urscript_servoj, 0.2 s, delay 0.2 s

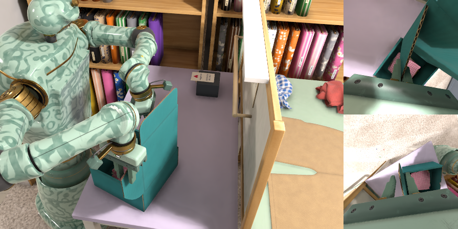R joints 129 68 -100 101 -124 132 94, 466 -389 274, -2 0 -100, -95 30 2, 28. L joints 111 -11 -84 75 123 -119 131, 484 -128 230, 25 2 -97, 8 -100 0, 3. Torso joints 248. Base. Camera 671 -868 944, -12 74 -66, 99 17 0
servoj([2.2596, 1.1860, -1.7435, 1.7657, -2.1725, 2.3001, 1.6326]) # right
rq_move(190) # right
servoj([1.9298, -0.1963, -1.4606, 1.3095, 2.1534, -2.0855, 2.2786]) # left
rq_move(248) # left
set_torso([0.248])
set_base([0.000, 0.000, 0.0000])

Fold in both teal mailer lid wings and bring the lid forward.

servoj([2.1927, 1.2057, -1.7290, 1.7953, -2.1610, 2.2294, 1.6842]) # right
rq_move(209) # right
servoj([1.9289, -0.1990, -1.4624, 1.3044, 2.1547, -2.0869, 2.2773]) # left
rq_move(246) # left
